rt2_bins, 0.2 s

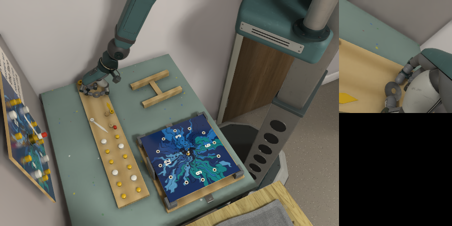R 529 457 8, -4 5 -100, 79 62 0, 15, tips 17 25 107, 18 67 108, 7 44 68. Base. Camera -119 861 840, 35 -48 -80, -81 -59 -1

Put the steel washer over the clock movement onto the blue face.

0 111 129 136 128 128 133 253 128 128 128 128 128 128 128 128 127 128 128 128
